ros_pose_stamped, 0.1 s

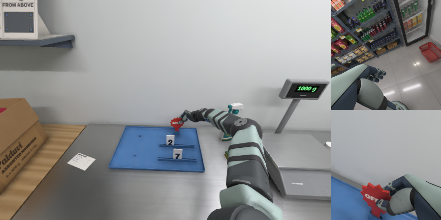R 538 -648 1021, 49 42 -77, 65 -76 0, 1, tips 13 32 104, 20 45 105, 5 45 106, -9 34 52. L 201 474 1460, 36 5 -93, 83 -47 30, 81, tips 13 10 103, 18 -89 104, 3 -89 105, -11 -90 102. Base. Head -47 33. Camera 114 -68 1575, 57 -61 -54, -73 -68 0
right_pose: {position: {x: 0.5380, y: -0.6481, z: 1.0212}, orientation: {x: -0.882, y: -0.324, z: -0.320, w: 0.119}}
right_gripper: {position: 0.0007}
right_thumb: {thumb_x: 0.0126, thumb_y: 0.0316, thumb_z: 0.1042}
right_index: {index_x: 0.0198, index_y: 0.0448, index_z: 0.1052}
right_middle: {middle_x: 0.0050, middle_y: 0.0450, middle_z: 0.1055}
right_ring: {ring_x: -0.0086, ring_y: 0.0341, ring_z: 0.0516}
left_pose: {position: {x: 0.2011, y: 0.4738, z: 1.4597}, orientation: {x: 0.840, y: 0.511, z: 0.170, w: 0.073}}
left_gripper: {position: 0.0806}
left_thumb: {thumb_x: 0.0126, thumb_y: 0.0103, thumb_z: 0.1033}
left_index: {index_x: 0.0178, index_y: -0.0890, index_z: 0.1043}
left_middle: {middle_x: 0.0033, middle_y: -0.0895, middle_z: 0.1053}
left_ring: {ring_x: -0.0106, ring_y: -0.0901, ring_z: 0.1021}
base: {forward: 0.0000, left: 0.0000, turn_left: 0.000}
head: {pan: -0.819, tilt: 0.573}

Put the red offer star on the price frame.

right_pose: {position: {x: 0.5381, y: -0.6481, z: 1.0256}, orientation: {x: -0.882, y: -0.324, z: -0.320, w: 0.119}}
right_gripper: {position: 0.0000}
right_thumb: {thumb_x: 0.0139, thumb_y: 0.0422, thumb_z: 0.1007}
right_index: {index_x: 0.0187, index_y: 0.0401, index_z: 0.1033}
right_middle: {middle_x: 0.0047, middle_y: 0.0397, middle_z: 0.1027}
right_ring: {ring_x: -0.0086, ring_y: 0.0340, ring_z: 0.0507}
left_pose: {position: {x: 0.2011, y: 0.4738, z: 1.4596}, orientation: {x: 0.840, y: 0.511, z: 0.170, w: 0.073}}
base: {forward: -0.0001, left: 0.0000, turn_left: 0.000}
